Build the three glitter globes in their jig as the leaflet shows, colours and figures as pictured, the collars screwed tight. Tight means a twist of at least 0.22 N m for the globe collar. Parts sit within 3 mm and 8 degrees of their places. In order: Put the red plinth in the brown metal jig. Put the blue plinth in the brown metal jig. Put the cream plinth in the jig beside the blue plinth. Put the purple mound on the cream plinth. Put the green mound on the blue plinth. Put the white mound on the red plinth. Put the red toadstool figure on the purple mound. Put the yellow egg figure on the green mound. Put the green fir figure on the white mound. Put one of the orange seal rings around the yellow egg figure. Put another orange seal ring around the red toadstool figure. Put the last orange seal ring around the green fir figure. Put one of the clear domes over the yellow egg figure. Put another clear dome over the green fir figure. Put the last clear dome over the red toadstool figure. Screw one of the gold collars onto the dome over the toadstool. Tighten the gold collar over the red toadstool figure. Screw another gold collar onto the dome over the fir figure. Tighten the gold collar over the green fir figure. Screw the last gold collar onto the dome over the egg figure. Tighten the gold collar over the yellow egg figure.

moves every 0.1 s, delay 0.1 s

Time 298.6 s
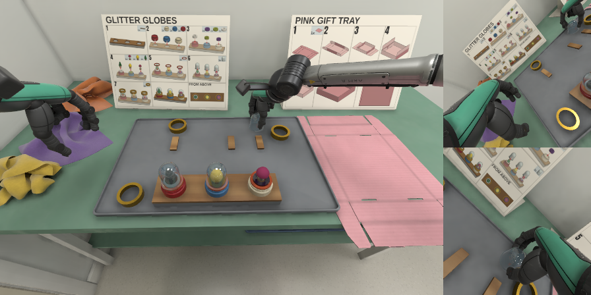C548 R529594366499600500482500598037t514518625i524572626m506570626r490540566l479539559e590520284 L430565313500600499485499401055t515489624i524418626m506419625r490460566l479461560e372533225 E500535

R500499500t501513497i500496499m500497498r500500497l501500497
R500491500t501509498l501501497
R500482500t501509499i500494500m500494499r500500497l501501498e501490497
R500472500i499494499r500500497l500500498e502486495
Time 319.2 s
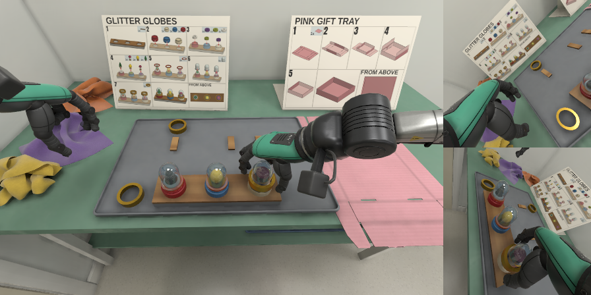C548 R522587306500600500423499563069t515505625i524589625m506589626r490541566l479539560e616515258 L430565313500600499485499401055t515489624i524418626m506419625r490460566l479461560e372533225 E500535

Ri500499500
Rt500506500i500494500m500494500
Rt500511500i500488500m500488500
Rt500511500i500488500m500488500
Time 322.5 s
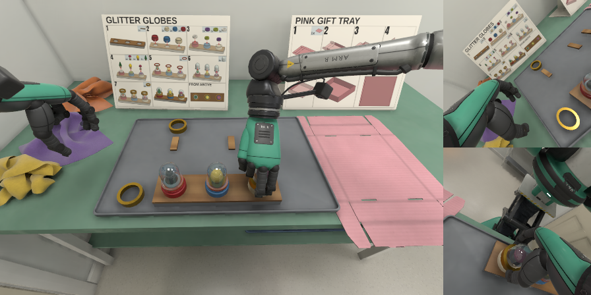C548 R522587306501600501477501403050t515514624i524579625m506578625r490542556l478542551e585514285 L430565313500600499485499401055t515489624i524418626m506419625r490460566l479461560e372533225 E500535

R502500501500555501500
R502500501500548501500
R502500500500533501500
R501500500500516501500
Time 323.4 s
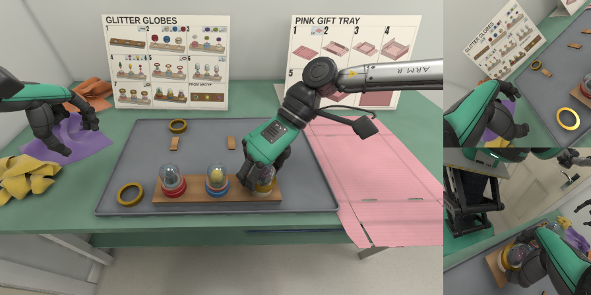C548 R522587306500600499414499448050t516514624i524579625m506578625r490542556l478542551e603513273 L430565313500600499485499401055t515489624i524418626m506419625r490460566l479461560e372533225 E500535

Rt500504500i500498500m500498500
Rt500499500i500501500m500501500
Rt500499500i500501500m500501500
Rt501498500i500502500m500502500
Rt501498500i500502500m500502500
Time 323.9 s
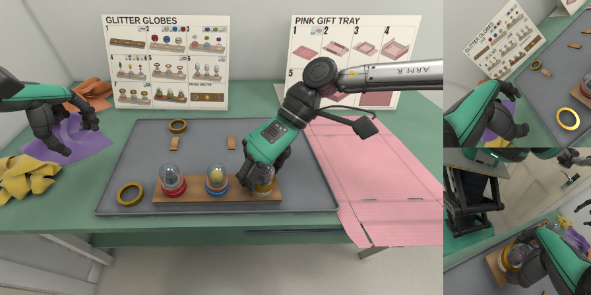C548 R523587306500600499414500448054t515512624i524581625m506581625r490542556l478542551e603513273 L430565313500600499485499401055t515489624i524418626m506419625r490460566l479461560e372533225 E500535

Rt500494500i500506500m500506500r500499502l500499501
Rt500493500i500508500m500509500r500499504l500499504
Rt499495500i500505500m500507500l501498506
Rm500503500r500499506
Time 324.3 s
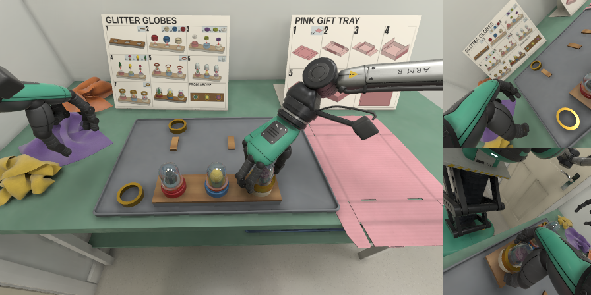C548 R523587306500600499414500448067t515506624i524588625m506588625r490541559l478541553e603513273 L430565313500600499485499401055t515489624i524418626m506419625r490460566l479461560e372533225 E500535

R500499500500496500500r500499505l500500502
R500499500500483500500m500499500r500499505l500500502
R500500500500467500500r500500502e478501519
R499500501500453500500r500500502
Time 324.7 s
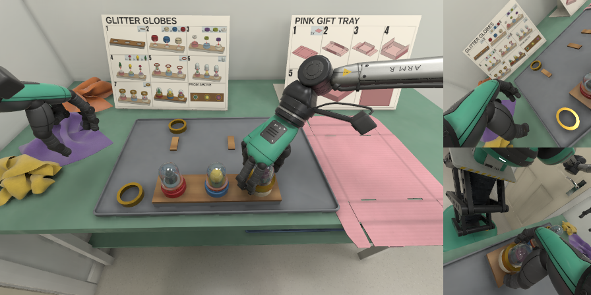C548 R523587306500600499423500436069t515505624i524589625m506589625r490540565l478540557e601514275 L430565313500600500485499401055t515489624i524418626m506419625r490460566l479461560e372533225 E500535

R499500500500446499500l500500502
R499500500500443499500
R499499500500442500500e460499519
R499499499500441500500
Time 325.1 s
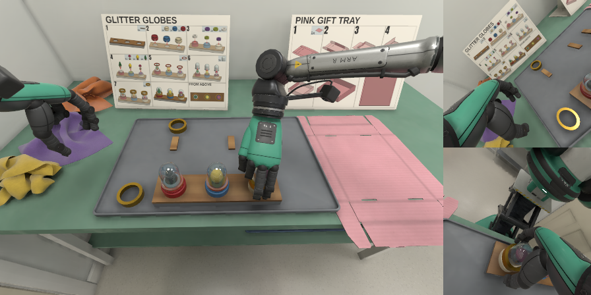C548 R523587306500600500487500401069t515505624i524589625m506589625r490540566l478540559e587515284 L430565313500600499485499401055t515489624i524418626m506419625r490460566l479461560e372533225 E500535

R500499499500442499500
R500500499500442499500
R500500500500442499500e478490503
R500500500501441499500e483483500
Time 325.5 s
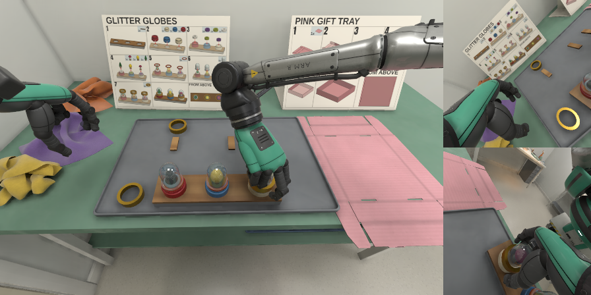C548 R523587306500600500564500423069t515505624i524589625m506589625r490540566l478540560e575514289 L430565313500600499485499401055t515489624i524418626m506419625r490460566l479461560e372533225 E500535

R500499500501442499500e486474494
R500500499500442500500
R500499500500442500500
R500499500500442500500e512484490
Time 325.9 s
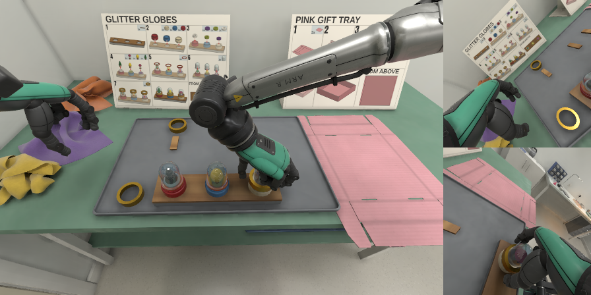C548 R523587306500600501600501494069t515505624i524589625m506589625r490540566l478540560e570506287 L430564313500600499485499401055t515489624i524418626m506419625r490460566l479461560e372533225 E500535

R501499500501442500500
R500499499500442500500e530494487
R500500498500443500500
R501500500500443500500
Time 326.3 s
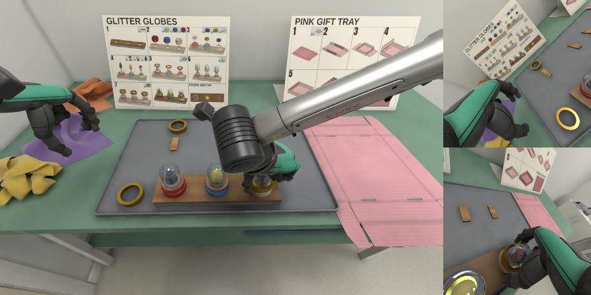C548 R522587306499600501573500569069t515505624i524589625m506589625r490540566l478540560e578502283 L430565314500600500485499401055t515489624i524418626m506419625r490460566l479461560e372533226 E500535

R501500500500442500500
R501500499500442500500
R500500499500443501500e559526463
R501500500500446501500
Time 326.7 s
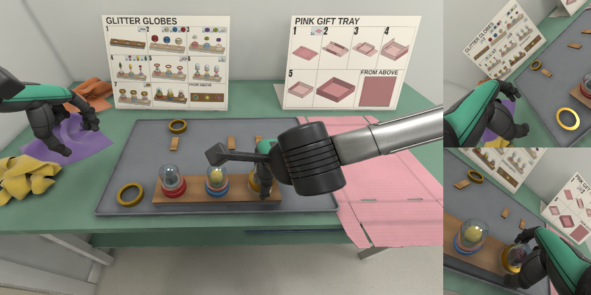C548 R522587306500600500500500600069t515505624i524589625m506589625r490540566l478540560e597503273 L430565313500600500485499401055t515489624i524418626m506419625r490460566l479461560e372533225 E500535

R502500500500449501500
R501499501500453501500e531525472
R500499501500458502500e522527481
R500499502500472502500
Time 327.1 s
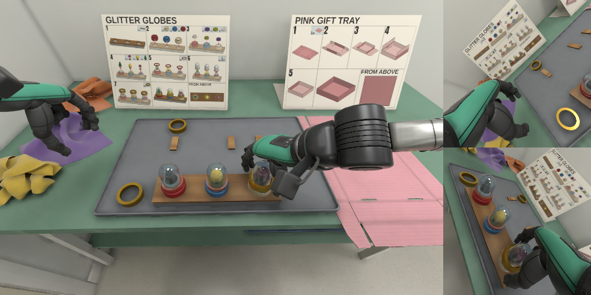C548 R523587306501600500435500576069t515505624i524589625m506589625r490540566l478540560e614513260 L430565313500600500485500401055t515489624i524418626m506419625r490460566l479461560e372533225 E500535

R500499502
R500500501499498501500
hold
R501500500
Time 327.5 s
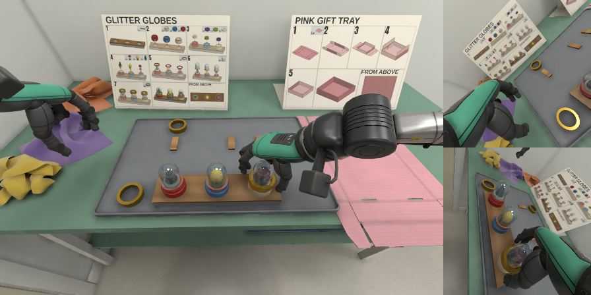C548 R522587306499600500423499563069t515505624i524589625m506589625r490540566l478540560e617517258 L430565313500600499485499401055t515489624i524418626m506419625r490460566l479461560e372533225 E500535

hold
Rt500505500i500495500m500496500
Rt500511500i500490500m500490500
Rt500513500i500488500m500488500
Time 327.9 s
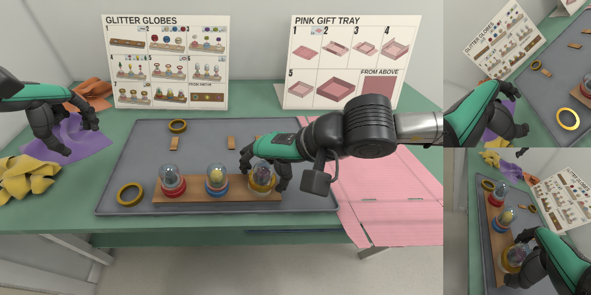C548 R523587306499600500423499564064t515507624i524586625m506587625r490540566l478540560e617517258 L430565313500600499485499401055t515489624i524418626m506419625r490460566l479461560e372533225 E500535

Rt500512500i500488500m500488500
Rt500501500i500499500m500501500
Rt501508500i499498500m500499499r500500498l501500498
Rt501516498i499495499m500496498r500500497
Rt501517498i499493499m500493498l501500497
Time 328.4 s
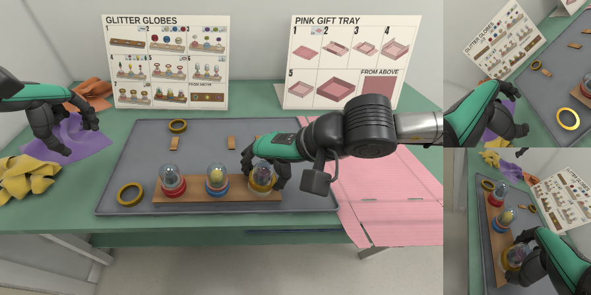C548 R523587306499600500423499564052t515513625i524580626m506580625r490540565l479540559e617517258 L430565313500600499485499401055t515489624i524418626m506419625r490460566l479461560e372533225 E500535

R500500500500505500500t501518497i499489499m500491498r500500497
R500500499500520499500m500490498r500500497l500500498
R500501499500536499500l500500498e493504513
R500501499500549500500r500500497l500501498
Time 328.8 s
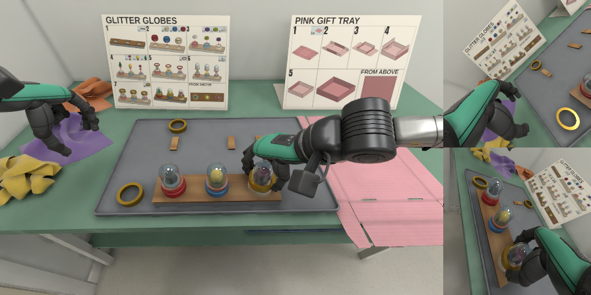C548 R523587306500600500435500576050t515515624i524580626m506580625r490540561l479540556e617517258 L430565313500600500485499401055t515489624i524418626m506419625r490460566l479461560e372533225 E500535

R500500500500555500500
R500500500500558500500r500500497l500501498
R500501500500559499500
R500501500500559499500e443490543
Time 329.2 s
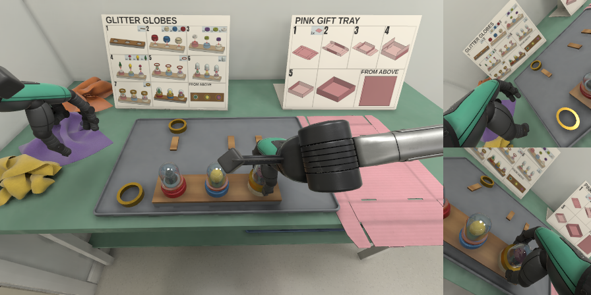C548 R523587306498600500506500600050t515514624i524579626m506579625r491540558l479541553e607516270 L430565313500600499485499401055t515489624i524418626m506419625r490460566l479461560e372533225 E500535

R500501499500558499500m500492498r499501499l500501498
R500501499500558499500e445486527
R500501500499558499500e446476516 Le500498499
R500500500499559499500i499491499m500493499r500501499e450474509
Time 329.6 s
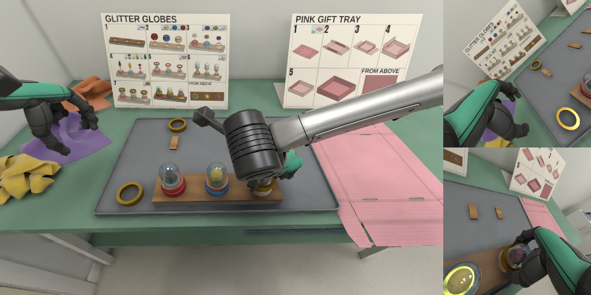C548 R523587306499600502577500564050t515513624i524578626m506579625r490541557l478542551e586513284 L430564313500600500485499401055t515489624i524418626m506419625r490460566l479461560e372533225 E500535

R500500500499559499500e462488507
R500500500499559500500
R500501500499559500500t503520498r500502499e489509506
R500501500499558501500
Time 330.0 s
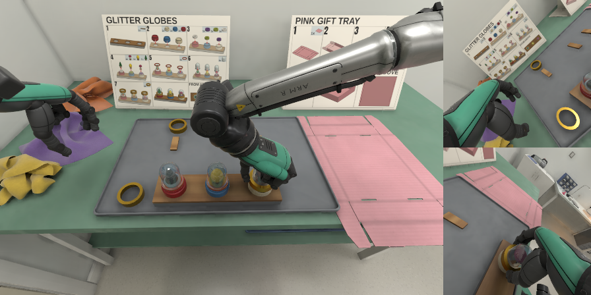C548 R523587306500600502599500488050t513513624i524578626m506579625r490542556l478542551e571507288 L430565313500600499485499401055t515489624i524418626m506419625r490460566l479461560e372533225 E500535

R499501500499558501500
R500501500500559501500t504519497
R500501501500559501500e518508498
R500501501500559501500
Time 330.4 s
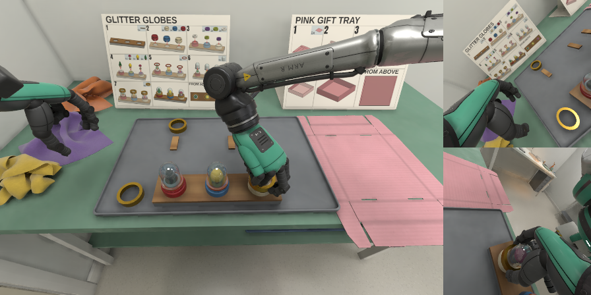C548 R523587306501600502559501420050t514514625i524579626m506579625r490543556l478542551e572512289 L430564313500600500485500401055t515489624i524418626m506419625r490460566l479461560e372533225 E500535

R500501501500559501500
R501501501500559502500
R501501501500558502500
R501501501500559502500
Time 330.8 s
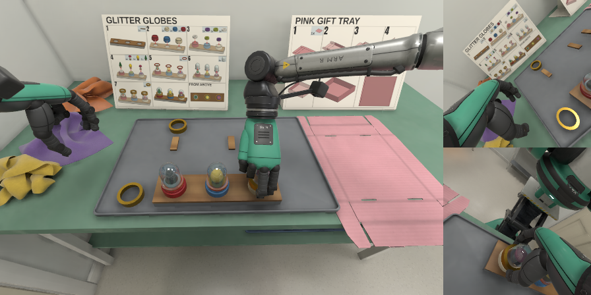C548 R523587306501600501482501402050t514514624i524579626m506580625r490543556l478542551e583514286 L430565313500600500485499401055t515489624i524418626m506419625r490460566l479461560e372533225 E500535

R501501500500556501500
R501501500500550501500
R501501500501539501500
R501500500501522501500t504518497m499491498
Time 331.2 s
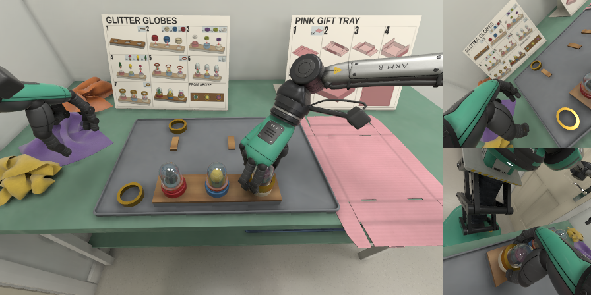C548 R522587306501600499421500439050t514514624i524579626m506580625r490543556l478542551e599514277 L430565313500600499485499401055t515489624i524418626m506419625r490460566l479461560e372533225 E500535

hold
hold
Rt503515498i499491499m500492499
Rt501506500i499496500m500497500
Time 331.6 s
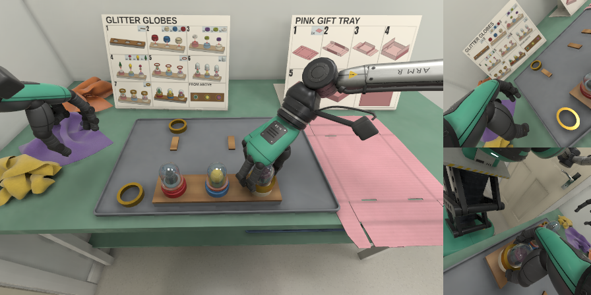C548 R523587306500600500414500449050t515514624i524580626m506580625r490543556l478542551e603514273 L430565313500600499485499401055t515489624i524418626m506419625r490460566l479461560e372533225 E500535

Rt499500500i500501500m500501500
Rt500499500m500501500
Rt500499500i500502500m500502500
Rt500498500i500502500m500502500
Rt500495500i500504500m500504500
Rt500492500i500507500m501508500r500499502l500500503
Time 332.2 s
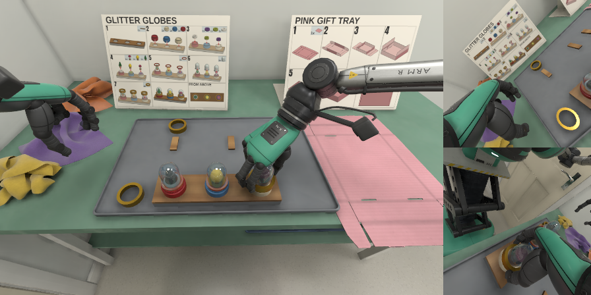C548 R523587306500600500414500448055t515512625i524582626m505582625r490543556l478542551e603514273 L430565313500600499485499401055t515489624i524418626m506419625r490460566l479461560e372533225 E500535

Rm501505500r500498506l500499504
Rr500498504l501497505
R500500500500499500500r500498506l501498505
R500500500500487500500r500499505l500500503
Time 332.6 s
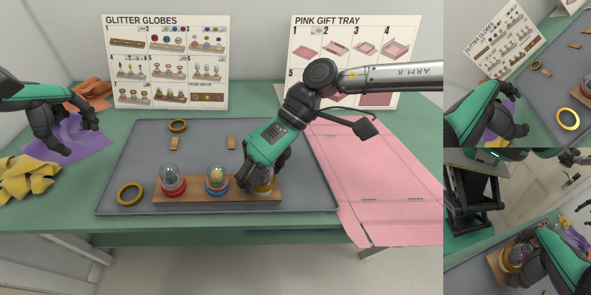C548 R523587306500600500414500448069t515505625i524589626m506589625r490541560l478540555e603514273 L430565313500600499485499401055t515489624i524418626m506419625r490460566l479461560e372533225 E500535

R500500500500471500500l500500502
R499500500500457500500l500500502
R499500500499448500500r500500502e461501527
R499500500499443499500r500500501
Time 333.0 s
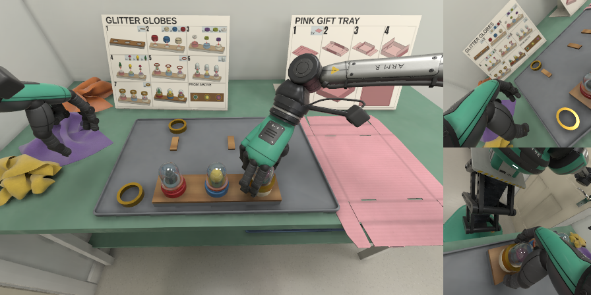C548 R523587306500600500437500422069t515504625i524589626m506589625r490540565l478540559e597515279 L430565313500600500485499401055t515489624i524418626m506419625r490460566l479461560e372533225 E500535

R499500500500442499500
R499500499500442499500
R500499499500442499500
R500499499500441499500t500501500e470494508
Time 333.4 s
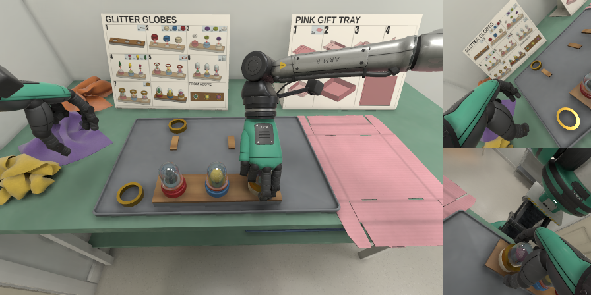C548 R523587306500600500512500401069t515504625i524589626m506589625r490540566l478539560e581515287 L430564313500600499485499401055t515489624i524418626m506419625r490460566l479461560e372533225 E500535

R500499500500441500500
R499500500501442500500e480483500
R500500499501442499500e484477496
R501499499501442499500
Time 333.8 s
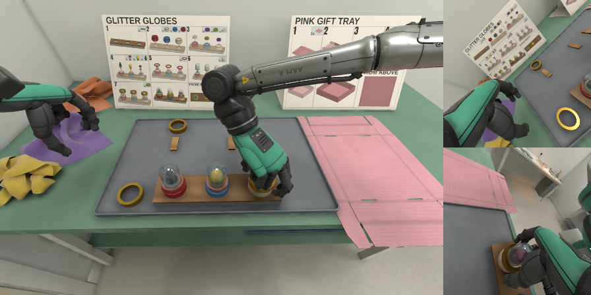C548 R522588306499600501580501441069t515505624i524589626m506589625r490540566l478539560e571512289 L430565313500600499485499401055t515489624i524418626m506419625r490460566l479461560e372533225 E500535

R500499499500442499500e502483493
R500500499500442500500
R501500500500442500500e517484488
R501500500500443500500
